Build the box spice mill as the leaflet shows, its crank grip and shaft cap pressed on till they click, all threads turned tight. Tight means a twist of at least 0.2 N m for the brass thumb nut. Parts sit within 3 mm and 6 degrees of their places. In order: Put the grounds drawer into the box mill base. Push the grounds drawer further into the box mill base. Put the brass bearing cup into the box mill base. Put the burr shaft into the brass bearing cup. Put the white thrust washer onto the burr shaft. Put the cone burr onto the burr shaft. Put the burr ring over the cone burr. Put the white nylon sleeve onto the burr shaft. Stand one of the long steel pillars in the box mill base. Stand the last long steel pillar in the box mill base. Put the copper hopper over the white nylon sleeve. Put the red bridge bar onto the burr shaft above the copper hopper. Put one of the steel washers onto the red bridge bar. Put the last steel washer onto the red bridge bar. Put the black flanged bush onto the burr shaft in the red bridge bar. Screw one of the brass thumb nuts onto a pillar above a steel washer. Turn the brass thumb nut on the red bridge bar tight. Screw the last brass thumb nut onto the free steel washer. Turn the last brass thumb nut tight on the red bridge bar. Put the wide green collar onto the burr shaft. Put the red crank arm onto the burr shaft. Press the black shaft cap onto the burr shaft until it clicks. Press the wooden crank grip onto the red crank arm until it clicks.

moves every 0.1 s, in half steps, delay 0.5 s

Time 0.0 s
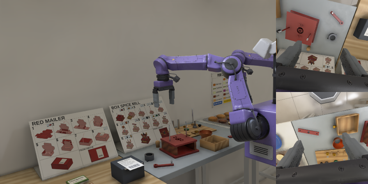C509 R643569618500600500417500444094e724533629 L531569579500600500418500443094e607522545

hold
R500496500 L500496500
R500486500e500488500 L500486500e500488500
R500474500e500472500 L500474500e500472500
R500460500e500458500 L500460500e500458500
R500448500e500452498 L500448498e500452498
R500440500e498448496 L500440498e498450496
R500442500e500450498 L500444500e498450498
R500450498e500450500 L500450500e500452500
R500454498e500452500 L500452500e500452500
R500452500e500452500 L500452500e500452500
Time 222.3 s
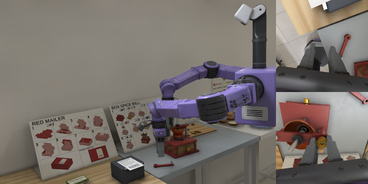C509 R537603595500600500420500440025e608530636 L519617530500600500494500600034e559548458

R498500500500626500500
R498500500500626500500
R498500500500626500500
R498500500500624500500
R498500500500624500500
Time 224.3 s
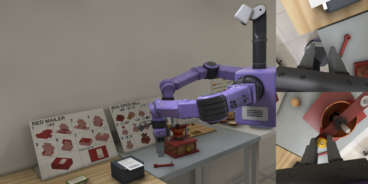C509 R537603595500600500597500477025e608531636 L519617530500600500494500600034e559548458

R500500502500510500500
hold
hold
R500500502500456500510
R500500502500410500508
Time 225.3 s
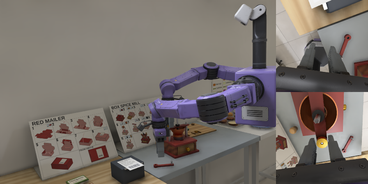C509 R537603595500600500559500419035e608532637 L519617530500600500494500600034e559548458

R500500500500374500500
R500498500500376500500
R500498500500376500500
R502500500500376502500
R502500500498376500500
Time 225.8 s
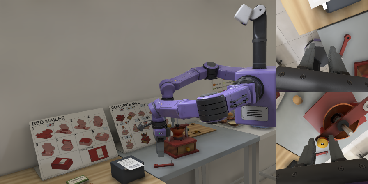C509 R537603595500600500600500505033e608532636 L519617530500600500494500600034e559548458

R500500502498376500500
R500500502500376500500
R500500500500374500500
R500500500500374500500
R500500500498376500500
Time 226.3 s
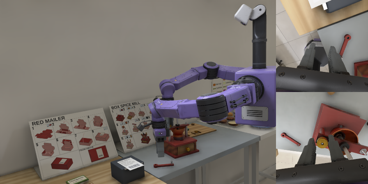C509 R537603595500600500549500587033e608531636 L519617530500600500494500600034e559548458

R500500500498376500500
R500500500500376500500e502494498
R500500500500376500500
R502500500500376500500
R500498500498376500500
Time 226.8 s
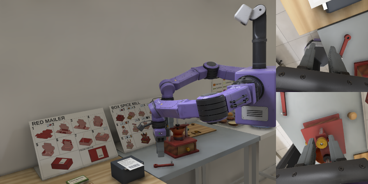C509 R537603595500600500452500588033e608531636 L519617530500600500494500600034e559548458

R500498500498374500500
R500500500500374500500
R502500500500376500500
R500500500500376500500
R500500500500376500500
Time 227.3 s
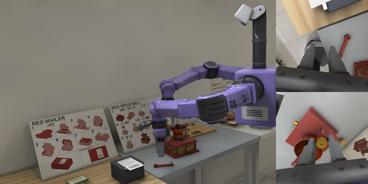C509 R537603595500600500400500507033e608531636 L519617530500600500494500600034e559548458

R500500500500382500500
R502500502500420500500
R500500502500462500500
hold
hold
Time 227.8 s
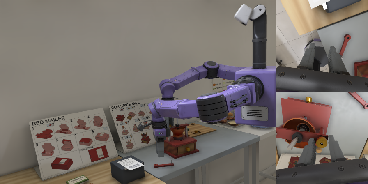C509 R537603595500600500441500420033e608530636 L519617530500600500494500600034e559548458

hold
R500498500500502500467
hold
hold
hold
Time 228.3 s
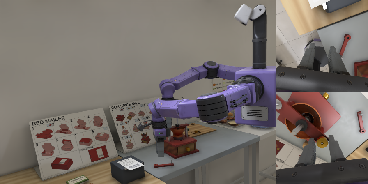C509 R537603595500600500483500402033e608531636 L519617530500600500494500600034e559548458

R502498500500524500500
R502498500500566500500
R502498500500604500500
R502498500500620500500e500496498
R500498500500624500500
R500498500500624500500
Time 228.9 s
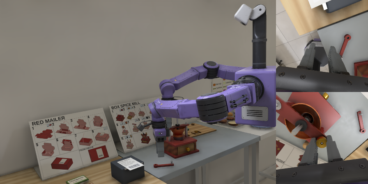C509 R537603595500600500481500402024e608531636 L519617530500600500494500600034e559548458

R500498500500624500500
R500498498500624500500
R500498498500624500500
R500498498500626500500
R498498498500626500500
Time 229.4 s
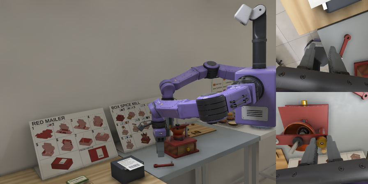C509 R537603595500600500414500449024e608530636 L519617530500600500494500600034e559548458

R498498498500624500500
R498498498500624500500
R498498500500624500500e498496496
R498498500500626500500
R498498500500624500500
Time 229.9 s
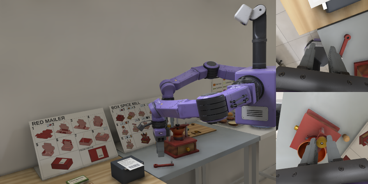C509 R537603595500600500411500545024e608531636 L519617530500600500494500600034e559548458

R496498500500624500500
R496498500500624500500
R496498500500626500500
R496498502502626500500
R498498502502624500500
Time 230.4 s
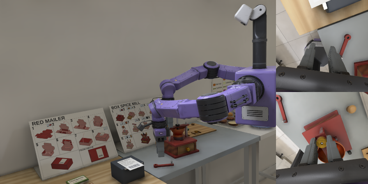C509 R538603595500600500490500600024e608531636 L519617530500600500494500600034e559548458

R498498502500624500500
R498498502500624500500
R498498502500626500500e500496498
R498498502500626498500
R498498502500624498500
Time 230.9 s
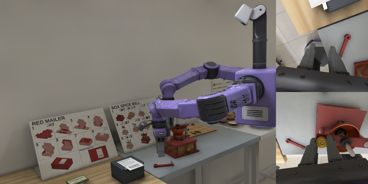C509 R537603595500600500579500562024e608531636 L519617530500600500494500600034e559548458

R500498502500624498500
R500498502500624498500
R500498502500602500500
R500498502500558500500
R500498502500522500500
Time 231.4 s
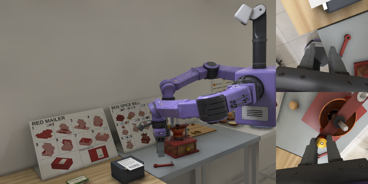C509 R537603595500600500594500467024e608531637 L519617530500600500494500600034e559548458

hold
hold
hold
R500498502500454500510
R500498502500410500508
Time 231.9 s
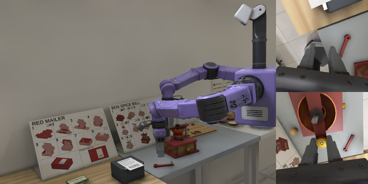C509 R537603595500600500546500411024e608532637 L519617530500600500494500600034e559548458

R502498502500380500500
R502500500500376500500
R502500500500374500500
R500500500500374500500
R500500500500376500500
R500500500500376500500
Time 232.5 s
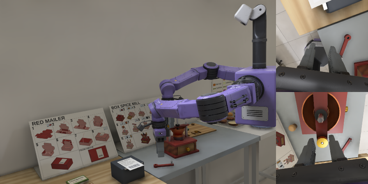C509 R537603595500600500566500425032e608532637 L519617530500600500494500600034e559548458

R500500500500376500500
R500500500500376500500
R500500500500376500500
R502500500500376500500
R502500500498374500500
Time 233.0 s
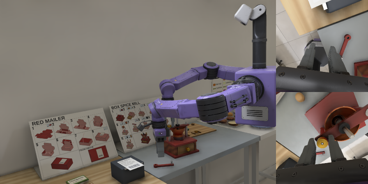C509 R537603595500600500599500516032e608532637 L519617530500600500494500600034e559548458

R500500500498374500500
R500500500498376500500
R500500500500376502500
R500500500500376502500
R500498500500376500500
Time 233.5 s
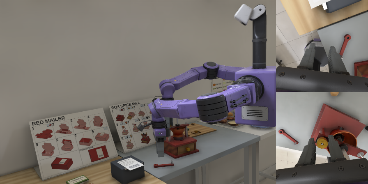C509 R537603595501600500540499592032e608531636 L519617530500600500494500600034e559548458

R500500500500376500500
R502500500500376500500
R502500502498374500500
R500498502500374500500
R500500500500376500500
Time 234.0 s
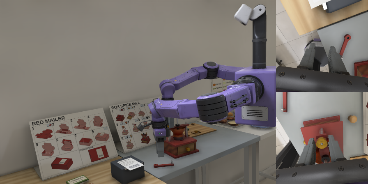C509 R537603595500600500444500583032e608531636 L519617530500600500494500600034e559548458

R500500498500376500500
R500500498500376498500
R500500500500376500500
R500500502500376500500
R500500502500382500500
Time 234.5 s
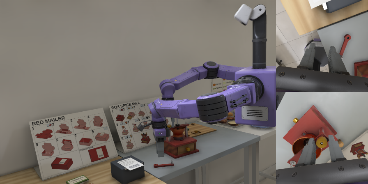C509 R537603595500600500400500497032e608531637 L519617530500600500494500600034e559548458

R500498500500420500500
R502500500500462500500
hold
R500500500
hold
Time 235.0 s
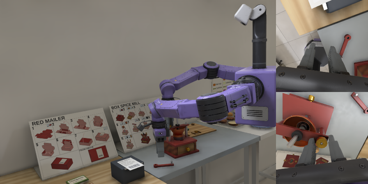C509 R537603595500600500449500414032e608531636 L519617530500600500494500600034e559548458

hold
R500500500500500500467
hold
hold
hold
R502500500500508500500e500492496
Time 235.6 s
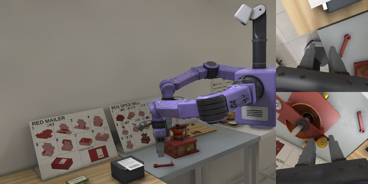C509 R537603595500600500482500402032e608531636 L519617530500600500494500600034e559548458

R502500500500544500500
R502500500500586500500
R502500500500616500500
R502500500500624500500
R500500500500624500500
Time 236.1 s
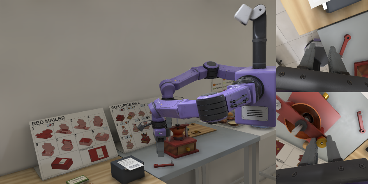C509 R537603595500600500482500402024e608531636 L519617530500600500494500600034e559548458

R500500500500624500500
R500500500500626500500
R500500500500626500500
R500500500500624500500
R500500500500624500500
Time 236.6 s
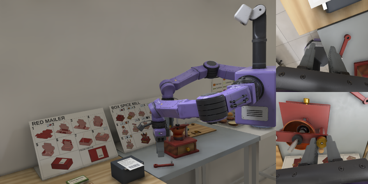C509 R537603595500600500420500440024e608530636 L519617530500600500494500600034e559548458

R498500500500624500500
R498500500500624500500
R498500500500624500500e500496496
R498500500500626500500
R498500500500626500500
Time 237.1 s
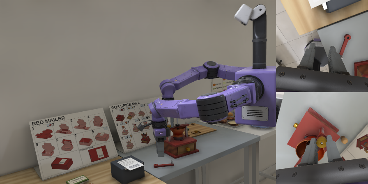C509 R537603595500600500407500535024e608531636 L519617530500600500494500600034e559548458

R498500500500626500500
R498500500500624500500
R498500502500624500500
R498500502500624500500
R498500502500626500500
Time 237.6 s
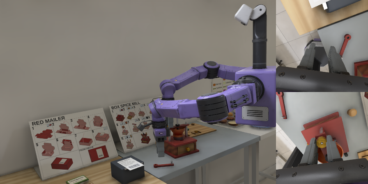C509 R538603595500600500480500598024e608531636 L519617530500600500494500600034e559548458

R498500502500626500500
R498500502500624500500
R498500502500624500500
R498500502500624500500
R498500502500626500500
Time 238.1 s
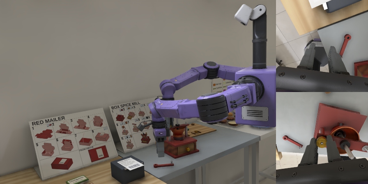C509 R537603595500600500572500570024e608531636 L519617530500600500494500600034e559548458

R500500502500626498500e500496496
R500500502500626498500
R500500502500616498500
R500500502500580500500
R500500502500538500500
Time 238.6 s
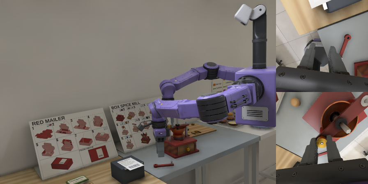C509 R537603595500600500597500477024e608532637 L519617530500600500494500600034e559548458

hold
hold
hold
R500500502500454500510
R500500502500410500509
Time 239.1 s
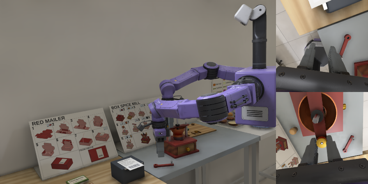C509 R537603595500600500547500412024e608532636 L519617530500600500494500600034e559548458

R502500502500380500500
R502500500500376500500
R502500500500376500500
R500500500500376500500
R500498500500376500500
R500498500500376500500
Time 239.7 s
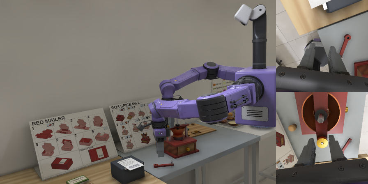C509 R537603595500600500566500425033e608532636 L519617530500600500494500600034e559548458

R500500500500376500500
R500500500500374500500
R500500500498374500500
R500500500498376500500
R500500500500376500500
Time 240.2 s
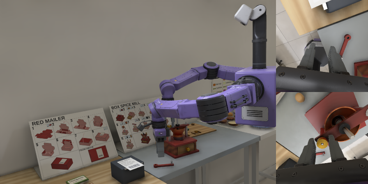C509 R537603595500600500599500515033e608531636 L519617530500600500494500600034e559548458

R500500500500376500500
R502500500500376500500
R502500500498376500500
R500500500498374500500
R500498500500374500500
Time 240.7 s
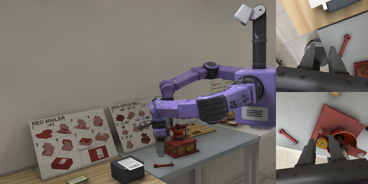C509 R537603595500600500540500592033e608531636 L519617530500600500494500600034e559548458

R500500500500376500500
R500500500500376500500
R500500500498376500500
R500500500498376500500
R502500502498376500500
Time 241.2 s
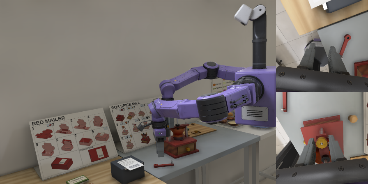C509 R537603595500600500444500583033e608531636 L519617530500600500494500600034e559548458

R500500502500376500500
R500498500500376500500e500492494
R500498500500374500500
R500500500500374500500
R500500500500382500500
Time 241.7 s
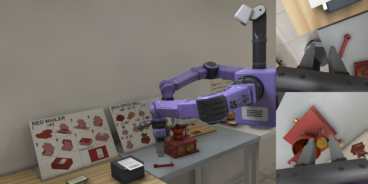C509 R537603595500600500400500497033e608531636 L519617530500600500494500600034e559548458

R500500500500420500500
hold
hold
hold
R502500502500500500467
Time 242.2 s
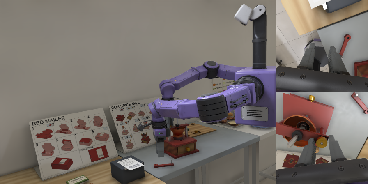C509 R537603595500600500449500414033e608530636 L519617530500600500494500600034e559548458

hold
hold
hold
R500500500500508500500
R500500500500546500500
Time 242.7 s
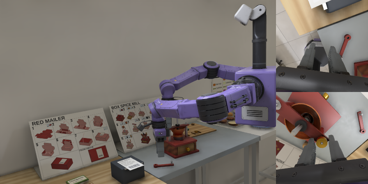C509 R537603595500600500482500402033e608530635 L519617530500600500494500600034e559548458

R500500500500588500500
R500500500500616500500
R500500500500622500500
R500500500500624500500
R500500500500624500500
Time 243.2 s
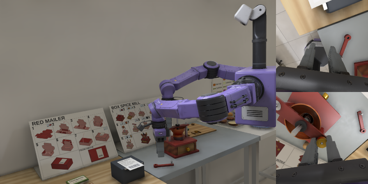C509 R537603595500600500479500402024e608530636 L519617530500600500494500600034e559548458

R500500500500624500500
R500500500500624500500e500494498
R500500500500624500500
R500500500500626500500
R500500500502626500500
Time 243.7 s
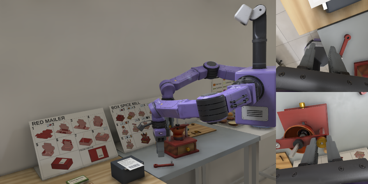C509 R537603595500600500410500457024e608531636 L519617530500600500494500600034e559548458

R498500500502626500500
R498500500500624500500
R498500500500624500500
R498500502500624500500
R498500502500624500500
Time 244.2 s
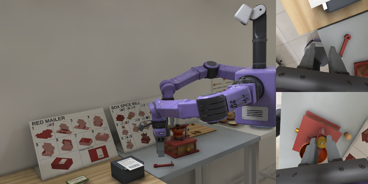C509 R537603595500600500416500554024e608530636 L519617530500600500494500600034e559548458

R498500502500626500500
R498500502500626500500
R498500502500626500500
R498500502500620500500
R498500502500598500500
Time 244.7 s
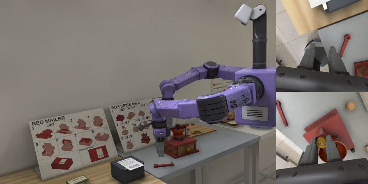C509 R537603595500600500500500600023e608531636 L519617530500600500494500600034e559548458

R500500500500462500500
hold
hold
hold
hold
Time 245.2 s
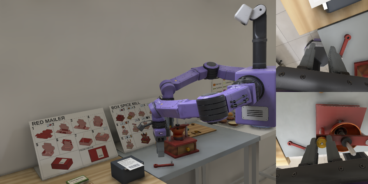C509 R537603595500600500582500557023e608532637 L519617530500600500494500600034e559548458

R500500500500496500511
hold
hold
hold
R502480502
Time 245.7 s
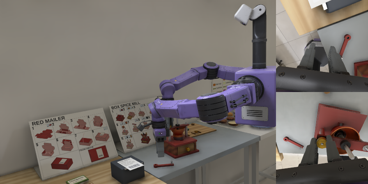C509 R537603595500600500566500575023e608532637 L519617530500600500494500600034e559548458

R502446504500498500500
R510436528500492500500
R523462566500482500500
R534500599500474500500
R538526615500466500500
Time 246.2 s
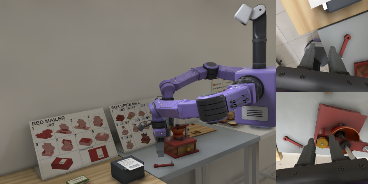C509 R537603595500600500565500576034e608532636 L519617530500600500494500600034e559548458

R540540617500462498500
R542544613500458498500
R544544607500454500500
R550544605500452500500
R558544603500450500500
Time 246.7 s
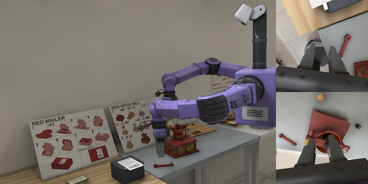C509 R541596607500600500555500583034e613526645 L519617530500600500494500600034e559548458

R564544601500450500500
R570544597500450500500
R574544591500450498500
R580544587502452498500
R583544583502454500500
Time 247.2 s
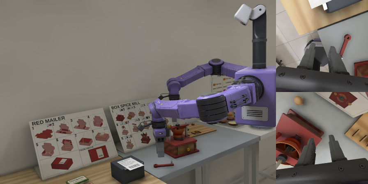C509 R552606633500600500522500597034e625528663 L519617530500600500494500600034e559548458

R587544580500458500500
R587544580500460500500
R581548573500466500500
R569556561500472500500
R549550543500482498500
